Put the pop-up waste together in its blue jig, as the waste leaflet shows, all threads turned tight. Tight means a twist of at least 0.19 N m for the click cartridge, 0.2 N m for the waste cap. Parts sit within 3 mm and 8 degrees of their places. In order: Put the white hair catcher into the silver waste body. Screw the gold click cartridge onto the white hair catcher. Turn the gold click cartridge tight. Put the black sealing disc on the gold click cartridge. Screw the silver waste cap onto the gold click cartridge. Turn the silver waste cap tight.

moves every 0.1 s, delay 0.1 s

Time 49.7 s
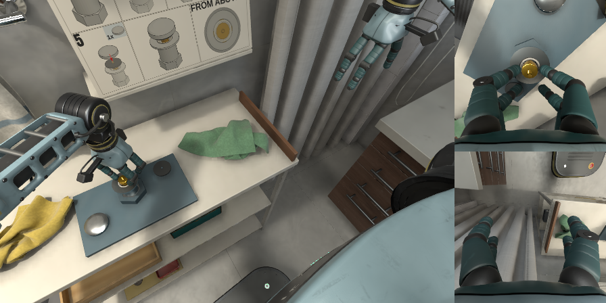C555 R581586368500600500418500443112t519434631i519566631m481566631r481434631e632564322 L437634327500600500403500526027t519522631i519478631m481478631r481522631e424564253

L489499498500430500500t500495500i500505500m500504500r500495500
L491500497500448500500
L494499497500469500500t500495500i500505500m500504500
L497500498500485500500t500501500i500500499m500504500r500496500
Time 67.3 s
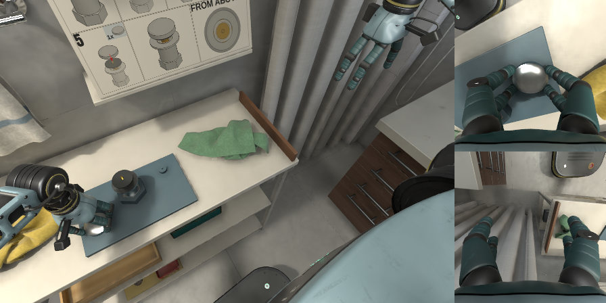C555 R581586368500600500418500443112t519434631i519566631m481566631r481434631e632564321 L418651300500600500401500488043t519530631i519470631m481470631r481530631e414567229

L503465503500486500500
L507456507500480500500
L513452514500475500500
L518453522500471500500
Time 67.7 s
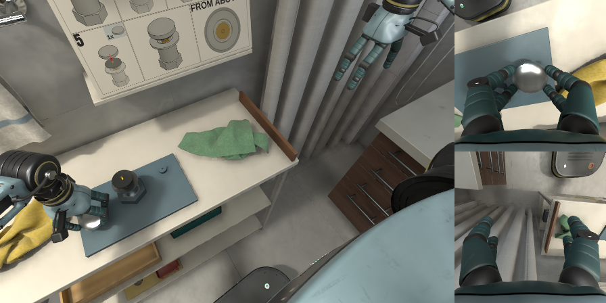C555 R581586368500600500418500443112t519434631i519566631m481566631r481434631e632564321 L419640302500600500404500471043t519530631i519470631m481470631r481530631e413564228

L524460529499469500500e510483530
L528469534499468500500
L529480535500469500500
L528489534501470500500
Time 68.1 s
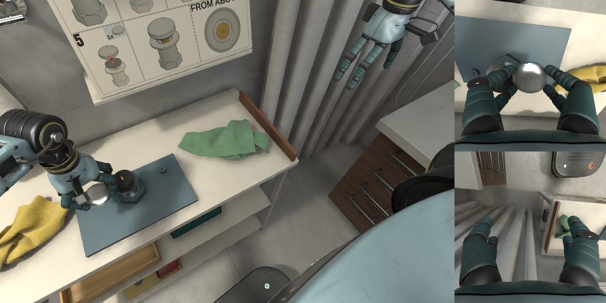C555 R581586368500600500418500443112t519434631i519566631m481566631r481434631e632564321 L427627312500600499420499440043t519530631i519470631m481470631r481530631e416558236

L524497528501474500500
L519503522501479500500
L513506514501487500500
L507506508501493500500
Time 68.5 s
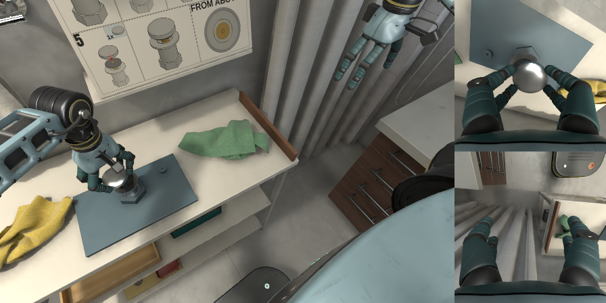C555 R581586368500600500418500443112t519434631i519566631m481566631r481434631e632564321 L434626322500600499441499419043t519530631i519470631m481470631r481530631e420558247

L503504503
hold
hold
L500500498
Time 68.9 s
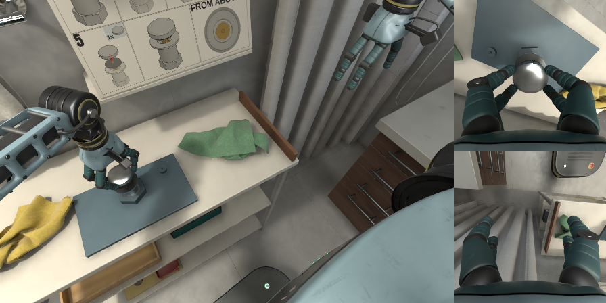C555 R581586368500600500418500443112t519434631i519566631m481566631r481434631e632564321 L436628323500600500444500417043t519530631i519470631m481470631r481530631e422559249

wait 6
L499500498500500499500
L499501498
L499503498
L500504498i500508499m500511497
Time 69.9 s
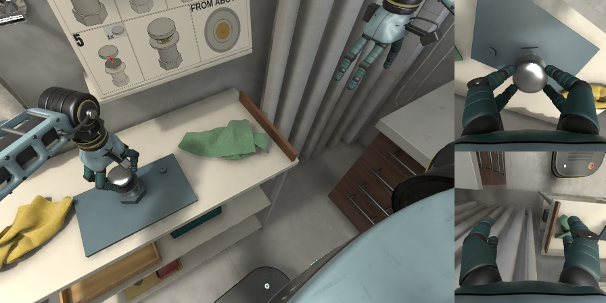C555 R581586368500600500418500443112t519434631i519566631m481566631r481434631e632564321 L436628323500600500444500417043t519530631i519470631m481470631r481530631e422559249

hold
hold
hold
hold
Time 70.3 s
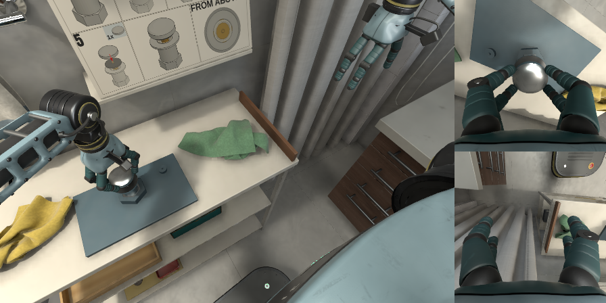C555 R581586368500600500418500443112t519434631i519566631m481566631r481434631e632564321 L436629323501600500444500417043t519530631i519470631m481470631r481530631e422560249

L499499499500524501500
L499499499501549501500
L499500499501567501500
L499500498500573500500
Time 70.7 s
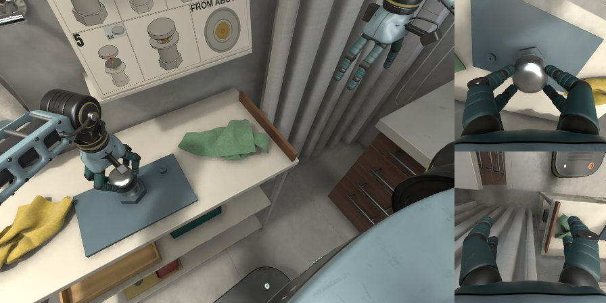C555 R581586368500600500418500443112t519434631i519566631m481566631r481434631e632564321 L436629323500600500427500431043t519530631i519470631m481470631r481530631e422560249

L499500498500575500500
L499500499500576500500
L499500499500576500500e502499503
L499500499500576501500
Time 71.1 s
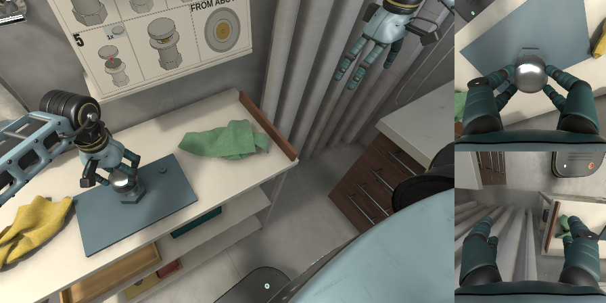C555 R581586368500600500418500443112t519434631i519566631m481566631r481434631e632564321 L436629323500600500401500510043t519529631i519470631m481470631r481530631e421561248

L500500499500576501500
L500500499500576500500
L500500499500576500500
L499500498500576500500
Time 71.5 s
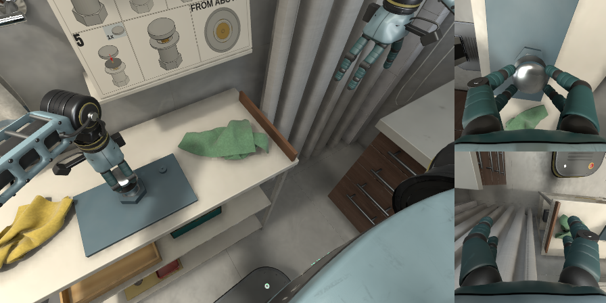C555 R581586368500600500418500443112t519434631i519566631m481566631r481434631e632564321 L436629323500600500444500583043t519529631i519470631m481470631r481530631e422561249

L499500498501576500500
L499500498500576500500
L499500499500576500500
L499500499500576500500
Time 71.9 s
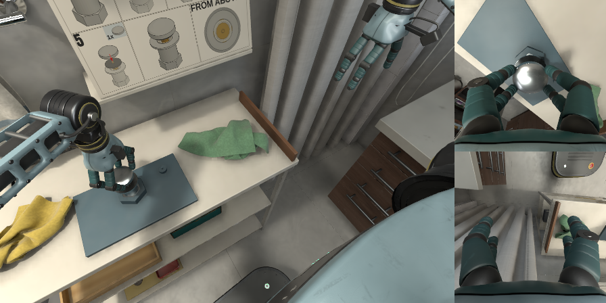C555 R581586368500600500418500443112t519434631i519566631m481566631r481434631e632564321 L436630323500600500529500596043t519529631i519470631m481470630r481530631e422562249

L500500498500576500500
L500500498500576500500e500498501
L499500498500576500500
L499500498500575500500
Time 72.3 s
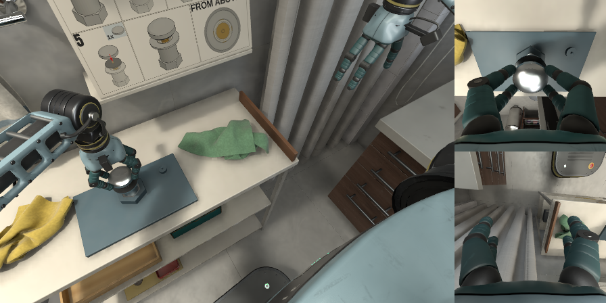C555 R581586368500600500418500443112t519434631i519566631m481566631r481434631e632564321 L436630323500600499592500539043t519530631i519470631m481471630r481530631e422562249

L499500498500575500500
L499500498500576500500
L499500499500576500500
L499500499499576500500
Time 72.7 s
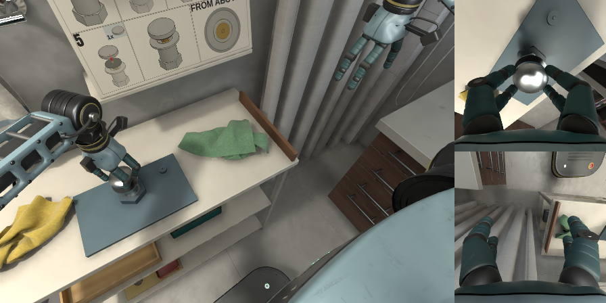C555 R581586368500600500418500443112t519434631i519566631m481566631r481434631e632564321 L436630323499600500589500454043t519530631i519470631m481471630r481530631e421562248

L499500498499576500500
L499500498500572500500
L499500498500551500500
L499500498500528500500
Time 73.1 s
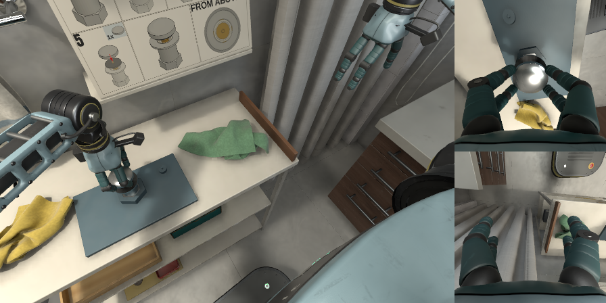C555 R581586368500600500418500443112t519434631i519566631m481566631r481434631e632564321 L436630323500600500522500403043t519530631i519470631m481471630r481530631e421563248

hold
hold
hold
hold
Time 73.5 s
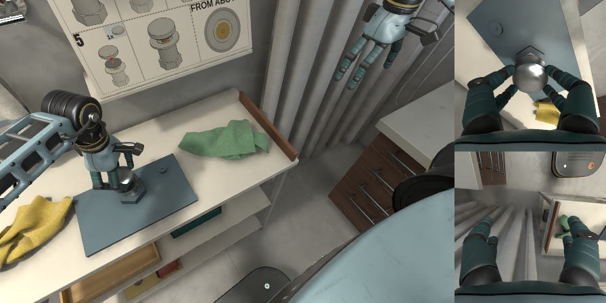C555 R581586368500600500418500443112t519434631i519566631m481566631r481434631e632564321 L436630323500600500498500400043t519530631i519470631m481470630r481530631e421563248

L499500499500500500500t500497500i500504499m500505499r500495499
Lt500501500i500501500m500501500r500501500
Lt500502500i500498500m500498500r500502500
L499500499500498499500t500503500i500497500m500497500r500503500
L500500498500496499500
L500500498500490500500
L500500499500471500500i500499500
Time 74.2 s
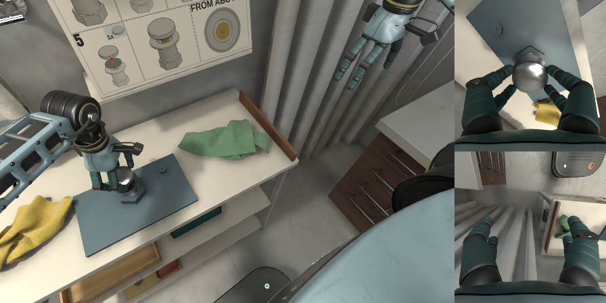C555 R581586368500600500418500443112t519434631i519566631m481566631r481434631e632564321 L435630323500600500499500400049t519532631i519467631m481468630r481533631e421563248

L500500499500450500500e501496502
L500500499501434500500
L500500499501427500500t500501500
L500501498500425500500
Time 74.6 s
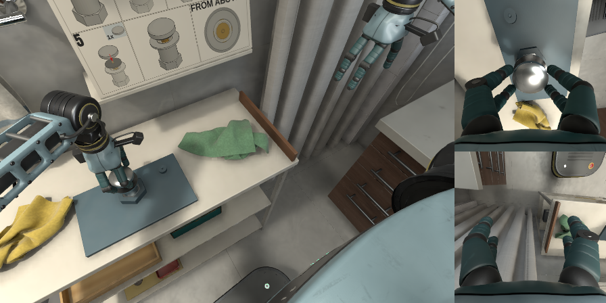C555 R581586368500600500418500443112t519434631i519566631m481566631r481434631e632564321 L435630323500600500544500410050t519533631i519467631m481467630r481533631e422562249

L500501498500425500500
L500501498500425500500r500501500
L500500499501424500500m500499500
L500500499501424500500
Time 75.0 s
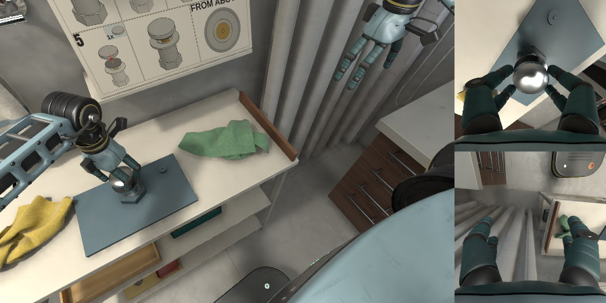C555 R581586368500600500418500443112t519434631i519566631m481566631r481434631e632564321 L435630323500600500597500476051t519534631i519466631m481467630r481533631e422562249

L500500499500424500500
L500500499500425500500e501497502
L500499499500425500500m500499501
L500499499500425500500
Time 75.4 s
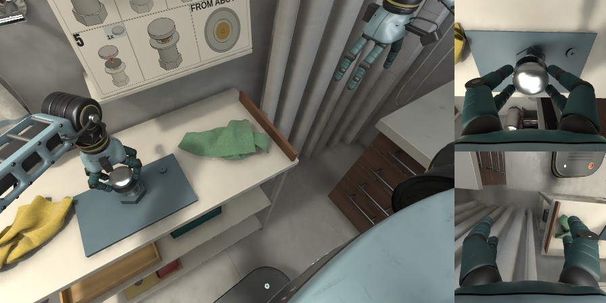C555 R581586368500600500418500443112t519434631i519566631m481566631r481434631e632564321 L435631323500600500581500559051t519534631i519466631m481466630r481534631e422563249

L500499498500424500500
L499500498500424500500
L499500498500424500500
L500500499500425500500
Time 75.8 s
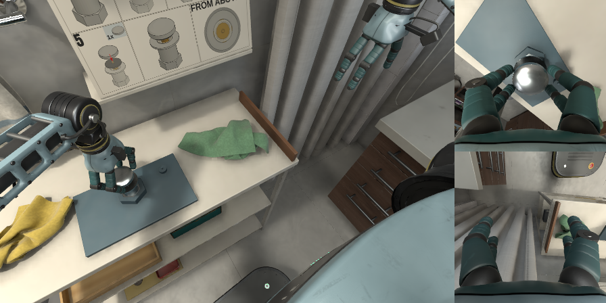C555 R581586368500600500418500443112t519434631i519566631m481566631r481434631e632564321 L436631323500600500506500600051t519534631i519466631m481465631r481534631e422562249

L500499499500425500500
L500499499500425500500
L500499499500424500500e500497502
L500500498500424500500
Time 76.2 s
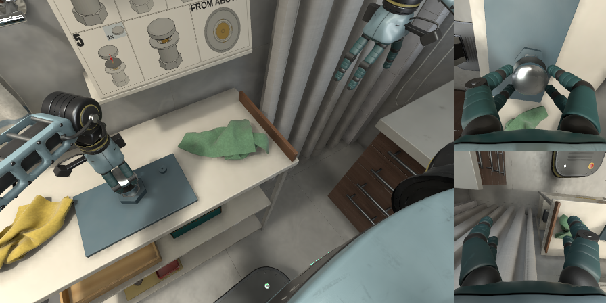C555 R581586368500600500418500443112t519434631i519566631m481566631r481434631e632564321 L435631323500600500427500569051t519534631i519466631m481465631r481534631e422562249

L500500499500424500500
L500499499500425500500
L500499499500425500500
L500499499500425500500
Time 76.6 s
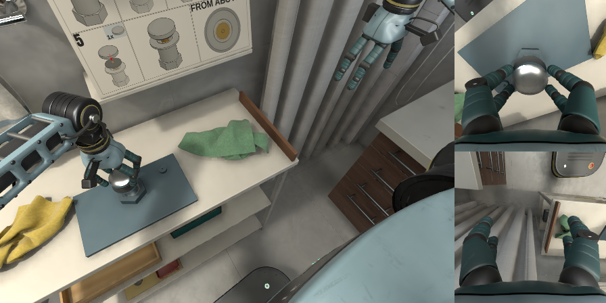C555 R581586368500600500418500443112t519434631i519566631m481566631r481434631e632564321 L436631323500600500401500488051t519534631i519466631m481465631r481534631e422561249

Re499500501 L500499498500428500500t500495500i500505500m500505500r500495500e501497501
L499500498500447500500
L499500498501468500500t500495500i500505500m500505500r500495500
L500500499501485500500t500496500i500499500m500505500r500495500
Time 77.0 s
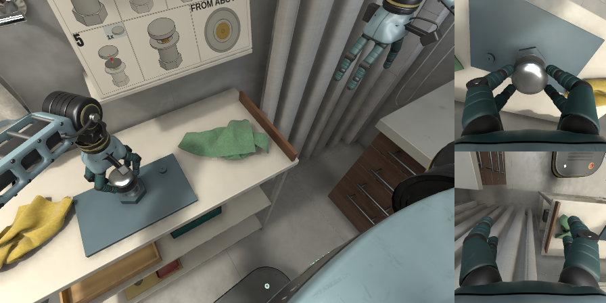C555 R581586368500600500418500443112t519434631i519566631m481566631r481434631e632564321 L436630323500600499440499420045t519530631i519469631m481468631r481531631e422560249

L500499499500497500500t500496499i500508498m500508498r500493499
L500499499500522500500t500491498i500517496m500516496r500485497
L500499499500548500500t500487496i500524493m500523493r500480494
L500499499500566500500i500522494m500521494r500480494
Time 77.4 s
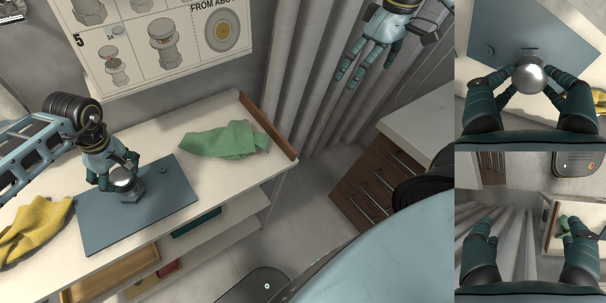C555 R581586368500600500418500443112t519434631i519566631m481566631r481434631e632564321 L436631323500600500445500417041t519528630i519471631m481471631r481528631e422560249

L500499498500574500500
L500499498500576500500t499488497i500520494
L499499498500577500500
L499499498500577500500
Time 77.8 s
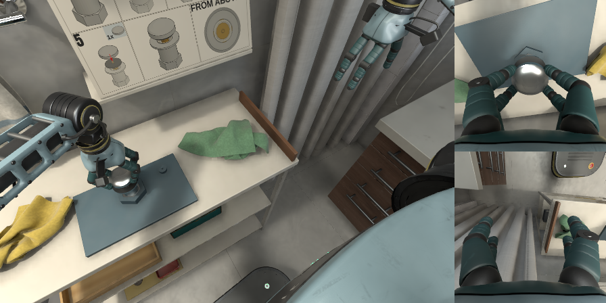C555 R581586368500600500418500443112t519434631i519566631m481566631r481434631e632564321 L436631323500600500402500481039t519527630i519472631m481472631r481527631e422561249

L499499498500577500500e500499502
L500499498500577500500
L500499498500577501500
L499499498500577501500
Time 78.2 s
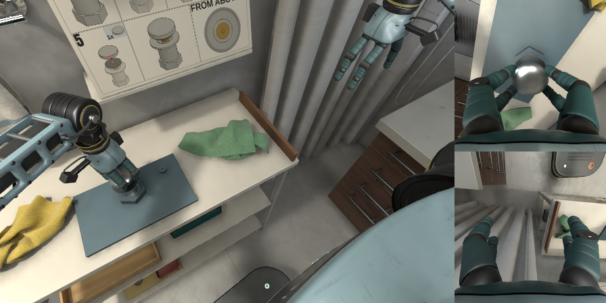C555 R581586368500600500418500443112t519434631i519566631m481566631r481434631e632564321 L436631323500600500424500565039t519527630i519472631m481472631r481527631e422562249

L499499498500577500500
L499499498500577500500
L499499498500577500500
L499499498500577500500
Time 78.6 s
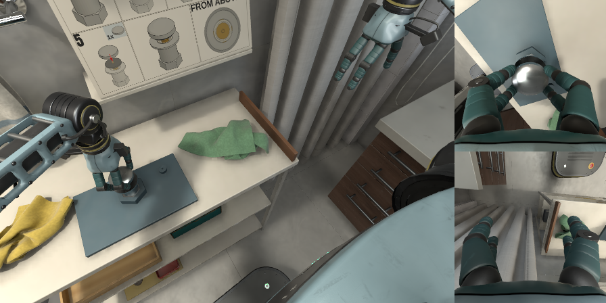C555 R581586368500600500418500443112t519434631i519566631m481566631r481434631e632564321 L436631323500600500502500600039t519527630i519472631m481472631r481527631e422562249

L499499498500577500500
L499499499500577500500
L499499499500577500500e501498501
L499499499501577500500
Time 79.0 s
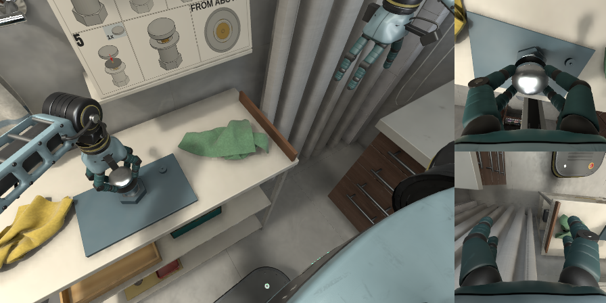C555 R581586368500600500418500443112t519434631i519566631m481566631r481434631e632564321 L436631323500600500579500561039t519527630i519472631m481472631r481527631e422563248

L499499499501576500500
L499499499500576500500
L499499499500577500500
L499499499500577500500
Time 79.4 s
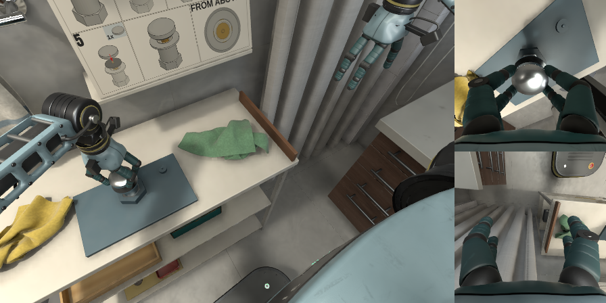C555 R581586368500600500418500443112t519434631i519566631m481566631r481434631e632564321 L436631323500600500597500477039t519527630i519472631m481472631r481527631e422563248

L499499499501577500500
L499499499501577500500
L500499499500573500500
L500499499500552500500
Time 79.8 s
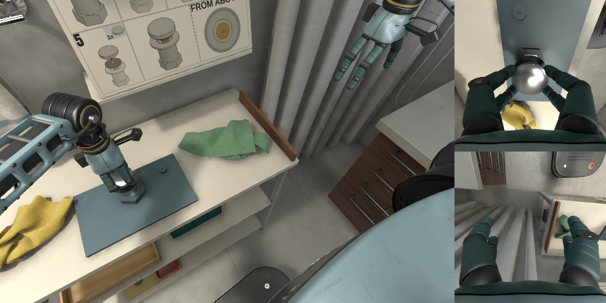C555 R581586368500600500418500443112t519434631i519566631m481566631r481434631e632564321 L436631323500600500543500410039t519527630i519472631m481472631r481527631e421563248

L500499499500529500500
hold
hold
hold
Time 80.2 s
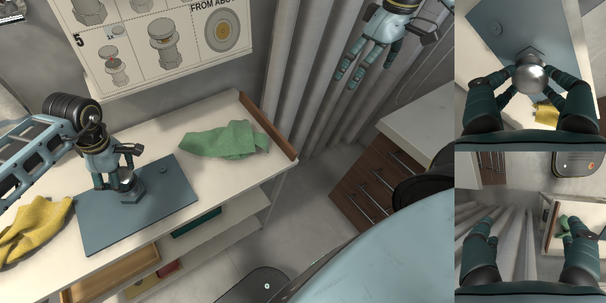C555 R581586368500600500418500443112t519434631i519566631m481566631r481434631e632564321 L436631323500600500498500400039t519527630i519472631m481472631r481527631e422564248

hold
Lt500494499i500510498m500510498r500490498
Lt500499500i500499500m500501500r500501500
Lt500502500i500498500m500498500r500502500
L500499498501498500500t500504500i500496500m500496500r500504500
L499499498501496500500m500496500
L499499498501491500500
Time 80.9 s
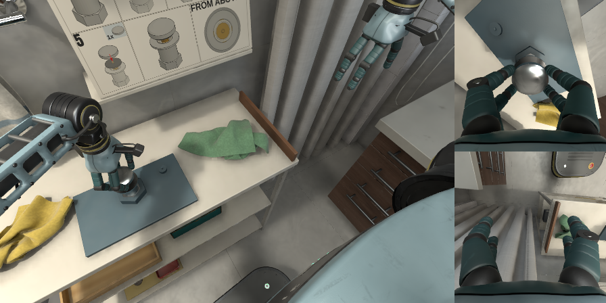C555 R581586368500600500418500443112t519434631i519566631m481566631r481434631e632564321 L436631323500600500498500400045t519530630i519469631m481469631r481530631e421564248

L500500499500471500500e501496502
L500500499500450500500
L500500499500434500500t500501500i500499500r500502500
L500499499500428500500
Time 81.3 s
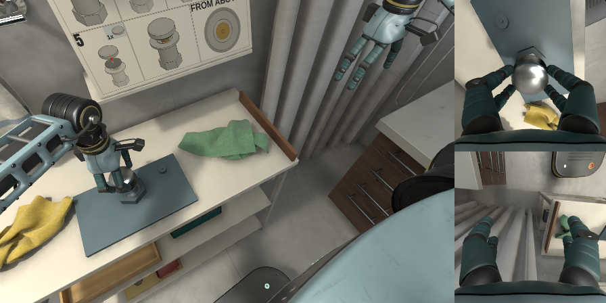C555 R581586368500600500418500443112t519434631i519566631m481566631r481434631e632564321 L435631323500600500526500403048t519532630i519467631m481467631r481532631e421563248

L500499498500425500500
L500499498500425500500t500501501
L500500499500424500500i500499500
L500500499500424500500
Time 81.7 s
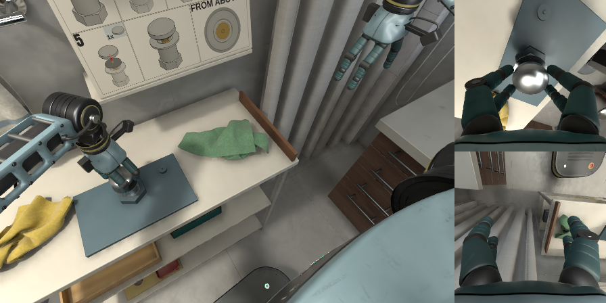C555 R581586368500600500418500443112t519434631i519566631m481566631r481434631e632564322 L435631323500600500590500456050t519533630i519467631m481467631r481533631e422563249

L500500499500424500500m500499500
L500499498500425500500
L500499498500425501500e501496502
L500499498500425501500
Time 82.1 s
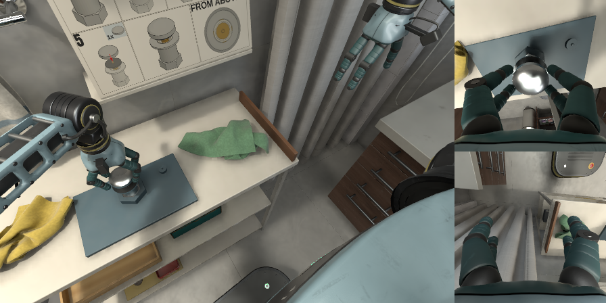C555 R581586368500600500418500443112t519434631i519566631m481566631r481434631e632564322 L436631323500600499591500541051t519534631i519466631m481466631r481533631e422563249

L500499499501424501500
L500500499501424500500
L499500499501424500500
L499500499500425500500
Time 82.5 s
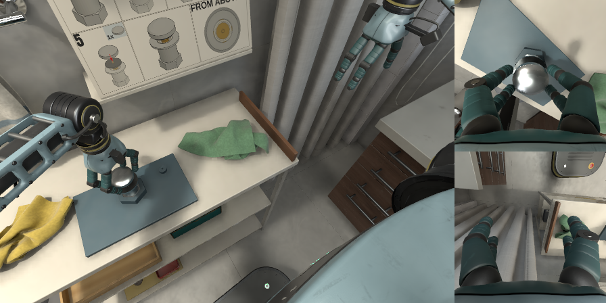C555 R581586368500600500418500443112t519434631i519566631m481566631r481434631e632564321 L436631323500600500527500596051t519534631i519466631m481466631r481533631e422562249

L500499499500425500500
L500499499500425500500
L500499498500424500500e500497501
L500500498500424500500
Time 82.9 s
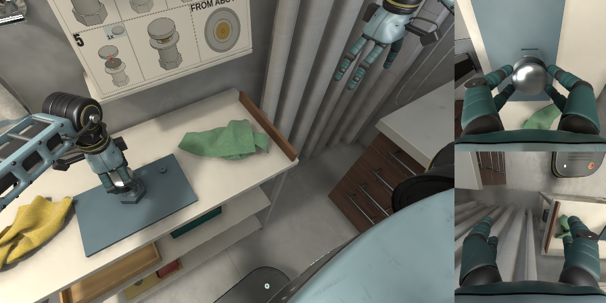C555 R581586368500600500418500443112t519434631i519566631m481566631r481434631e632564321 L435631323500600500444500583051t519534631i519466631m481466631r481533631e422562249

L500500498500424500500
L500499499500425500500
L500499499501425500500
L499499499501425500500
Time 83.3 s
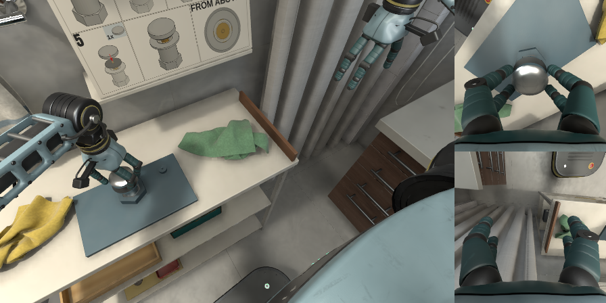C555 R581586368500600500418500443112t519434631i519566631m481566631r481434631e632564321 L436631323500600500400500510051t519534631i519466631m481466631r481533631e422561249

L499500499501424500500
Re500499501 L500500499500428499500t499495500i500505500m500505500r500495500e501497501
L500500499500447499500
L500499499500469500500t500495500m500505500
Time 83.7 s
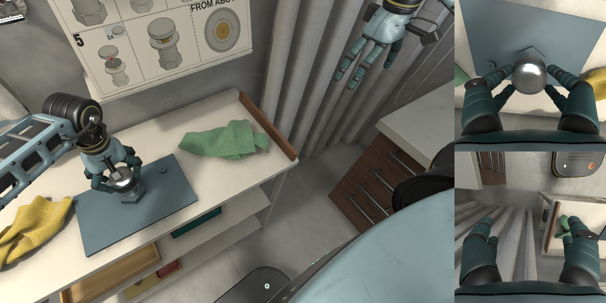C555 R581586368500600500418500443112t519434631i519566631m481566631r481434631e632564321 L435631323500600500428500430049t519533631i519467631m481467631r481533631e422561249

L500499498500485500500t500499500i500501500m500501500r500499500
L500499498500497500500t500493498i500509498m500509498r500492498
L500499498500522500500t500488497i500517496m500518496r500484496
L500499499500547500500t500485496i500522494m500523494r500480494
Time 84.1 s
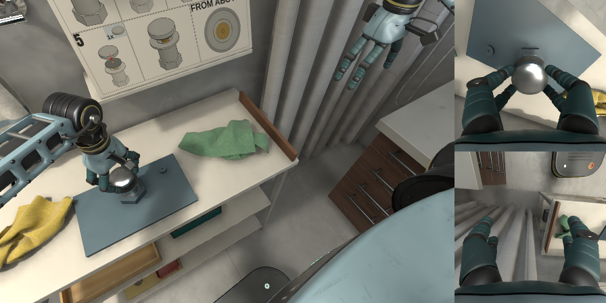C555 R581586368500600500418500443112t519434631i519566631m481566631r481434631e632564321 L435631323500600500450500413044t519530631i519470631m481469631r481529631e422560249

L500499499500566500500
L500499498500574500500r500482495
L500499498500576500500
L500499498500577500500
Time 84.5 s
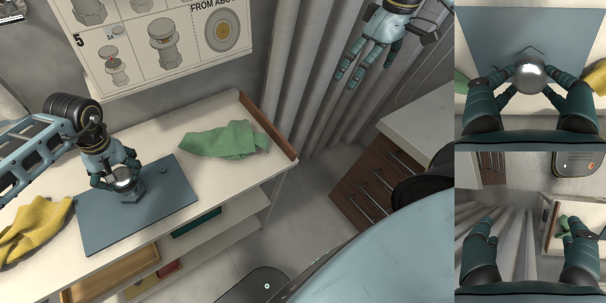C555 R581586368500600500418500443112t519434631i519566631m481566631r481434631e632564321 L436631323500600500408500460040t519528631i519472631m481471631r481527630e422561249

L499499498500577500500
L499499498500577500500
L499499498500577500500
L499499498500577500500e501498502
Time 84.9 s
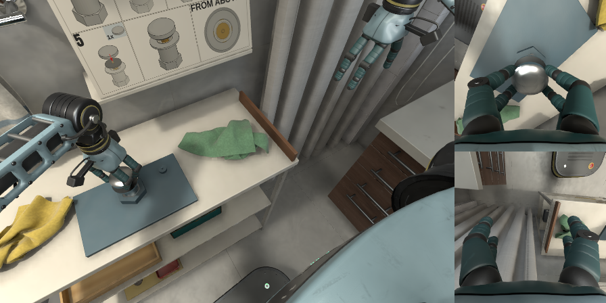C555 R581586368500600500418500443112t519434631i519566631m481566631r481434631e632564321 L436631323501600500411500546040t519528631i519472631m481471631r481526630e422562249

L499499498500577500500
L499499498500577500500
L499499498500577501500
L499499498500577501500
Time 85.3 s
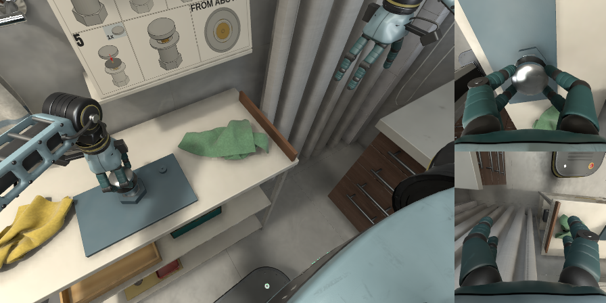C555 R581586368500600500418500443112t519434631i519566631m481566631r481434631e632564321 L436631323501600499480501598040t519528631i519472631m481471631r481527630e422562249

L499499498500576500500
L499499498500576500500
L499499499500577500500
L499499499500577500500
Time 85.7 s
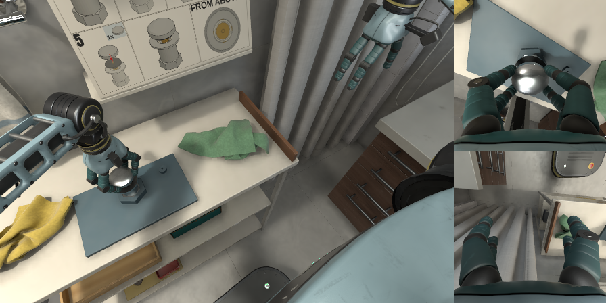C555 R581586368500600500418500443112t519434631i519566631m481566631r481434631e632564321 L436631323500600499563501577040t519528631i519472631m481471631r481527630e422563249

L499499499500577500500
L499499499500577500500
L499499499501577500500e500497501
L499499499501577500500
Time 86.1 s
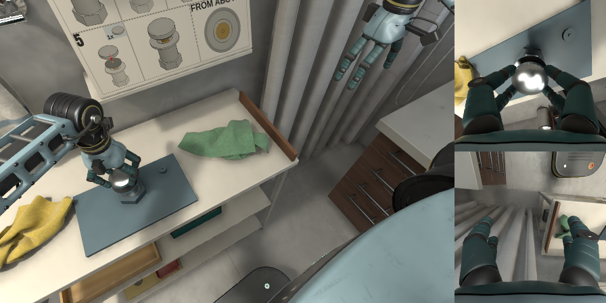C555 R581586368500600500418500443112t519434631i519566631m481566631r481434631e632564321 L436631323500600499600500499040t519528631i519472631m481471631r481527630e422563249

L499499499500577500500
L499499499500577500500
L500499499500577500500
L500499499500573500500
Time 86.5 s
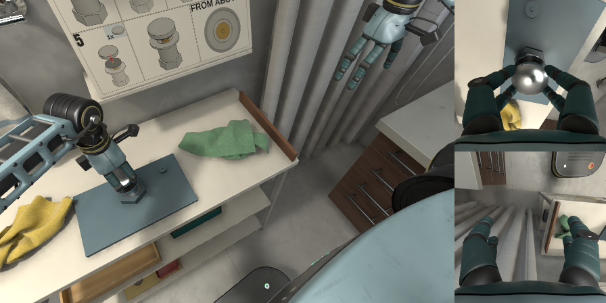C555 R581586368500600500418500443112t519434631i519566631m481566631r481434631e632564321 L435631323500600500562500422040t519528631i519472631m481471631r481527630e422563249

L500499499500552500500
L500499499500528500500
hold
hold
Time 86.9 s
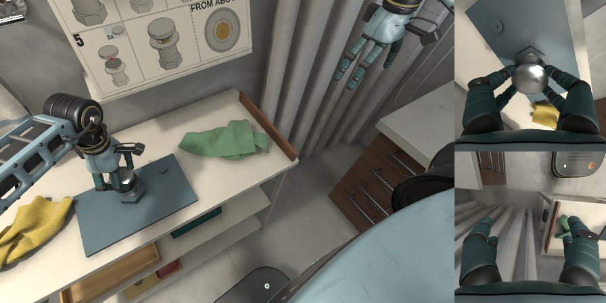C555 R581586368500600500418500443112t519434631i519566631m481566631r481434631e632564321 L435631323500600500501500400040t519528631i519472631m481471631r481527630e422563249

hold
hold
L500499498501501500500t500493499i500510498m500511498r500491498
Lt500499500i500499500m500501500r500501500
Lt500502500i500498500m500498500r500502500
